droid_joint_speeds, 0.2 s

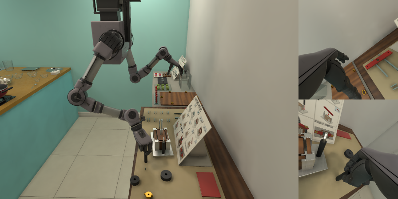R joints -38 21 109 -20 -50 69, 250 -428 89, 0 0 -100, 73 -69 0, 11, tips 15 32 124, 21 57 125, 5 59 126, -11 40 65, -27 37 59. L joints 7 3 131 3 -101 2, 450 280 335, 0 0 -100, -100 0 0, 96, tips 15 12 123, 26 -105 124, 5 -106 125, -16 -106 122, -40 -102 103. Torso joints 683. Base. Camera 307 -1250 788, -5 91 -41, 100 5 0

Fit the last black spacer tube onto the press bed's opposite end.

[-0.01, 0.02, 0.04, 0.01, -0.03, 0.00, 1.00, 0.003, 0.031, -0.013, -0.002, -0.011, -0.006, 0.000, -0.012, -0.007, 0.000, 0.000, -0.005, 0.002, 0.001, -0.007, 0.00, 0.00, 0.00, 0.00, 0.00, 0.00, 0.00, 0.000, 0.000, 0.000, 0.000, 0.000, 0.000, 0.000, 0.000, 0.000, 0.000, 0.000, 0.000, 0.000, 0.000, 0.000, 0.000, 0.000, 0.000, 0.00]
